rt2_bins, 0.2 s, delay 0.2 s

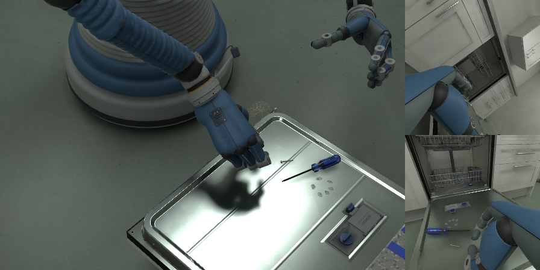R 682 -213 287, 30 45 -84, 83 -56 0, 5, tips 30 53 176, 32 97 178, 11 70 119, -18 65 107. L 696 115 430, -3 -100 1, -99 3 -11, 154, tips 26 17 196, 37 -167 198, 7 -168 200, -22 -169 194. Camera 1274 -1078 1507, -46 49 -74, 73 69 0

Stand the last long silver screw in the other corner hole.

0 137 138 123 128 128 128 247 128 128 128 128 128 128 128 128 128 128 128 128 128 128 128 128 128 128 0 128 128 128 128 128 128 128 128 128 128 128 128
